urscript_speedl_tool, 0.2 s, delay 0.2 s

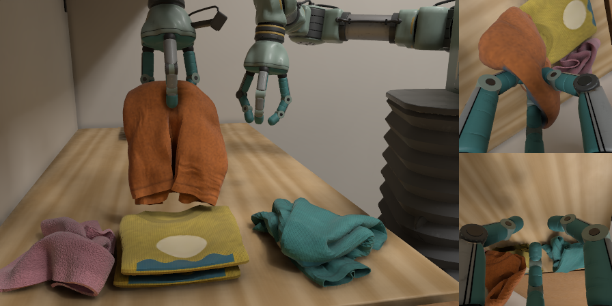R 63 140 860, -11 98 -17, 77 -2 -64, 35, tips 0 -26 147, 22 13 146, -22 13 146. L -94 85 688, 5 96 -28, 18 -29 -94, 6, tips 0 14 146, 9 -5 144, -5 -6 144. Base. Camera 289, 0 24 97, 100 0 0

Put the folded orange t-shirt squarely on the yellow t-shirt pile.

speedl(in_tool([0.000, 0.000, 0.000, 0.00, 0.00, 0.00]), a=5) # right
rq_move(192) # right
set_thumb([0.000, 0.000, 0.000]) # right
set_index([0.000, 0.000, 0.000]) # right
set_middle([0.000, 0.000, 0.000]) # right
speedl(in_tool([0.000, 0.027, 0.012, 0.28, 0.03, 0.01]), a=5) # left
rq_move(255) # left
set_thumb([0.000, 0.000, 0.000]) # left
set_index([0.000, 0.000, 0.000]) # left
set_middle([0.000, 0.000, 0.000]) # left
set_base([0.000, 0.000, 0.00])
